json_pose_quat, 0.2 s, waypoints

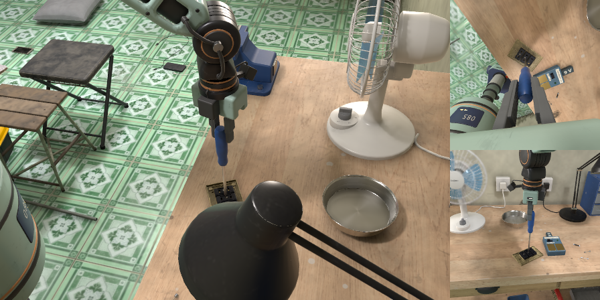R 556 -202 183, 0 0 -100, 48 -88 0, 19. Camera 269 -782 775, 32 65 -69, 87 -49 -5
{"arm": {"position": [0.556, -0.202, 0.183], "rotation": [0.000, -0.969, -0.248, -0.001], "gripper": 0.019}}

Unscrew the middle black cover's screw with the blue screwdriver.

{"arm": {"position": [0.557, -0.201, 0.182], "gripper": 0.000}}
